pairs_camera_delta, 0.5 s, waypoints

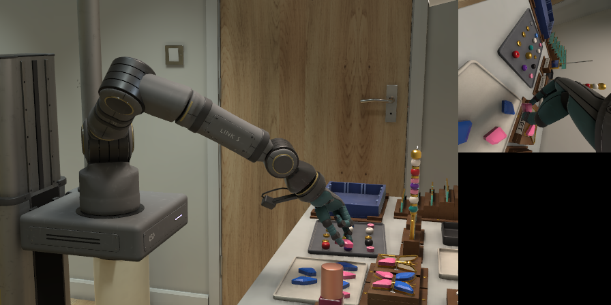R 229 171 1290, 40 90 -18, 63 -13 76, 11, tips 13 22 104, 13 53 106, 6 37 56. Base. Camera 466, 0 -98 -18

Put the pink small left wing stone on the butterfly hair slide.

position x=+82 y=+6 z=-15 rotation rx=-0.6 ry=+25.4 rz=+3.2 grip=-11 thumb thumb_x=+0 thumb_y=+8 thumb_z=-1 index index_x=+1 index_y=-8 index_z=-2 middle middle_x=+0 middle_y=+0 middle_z=+0 | base forward=+0 left=+0 turn_left=+0.0
